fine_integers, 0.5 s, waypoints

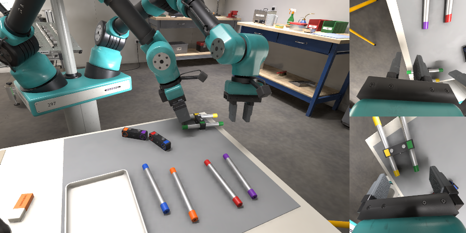R 653 111 67, 23 30 -93, 79 -61 0, 94. L 831 173 97, 16 -14 -98, -69 -72 0, 31. Camera 1088 -352 398, -62 61 -49, 69 72 4
65291,11137,6672,-26243,-12936,-5130,9372,83082,17286,9717,28329,-11336,3038,3072

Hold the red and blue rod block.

56615,-6791,5640,-29578,-8974,-2053,9372,83078,17296,9716,28331,-11336,3041,3072
